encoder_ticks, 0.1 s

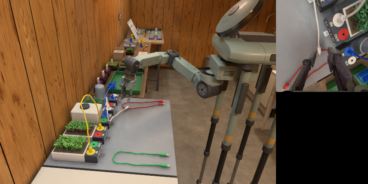R joints 58 103 -81 108 -85 92 -12, 730 -38 99, 16 -8 -98, 88 -45 18, 33. Torso joints 619. Base. Camera 560 1157 751, 7 -89 -45, -100 -9 2
2707,3222,1127,3275,1083,3098,1913,33,619,0,0,2048

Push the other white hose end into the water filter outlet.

2706,3221,1124,3275,1083,3100,1895,33,619,0,0,2048
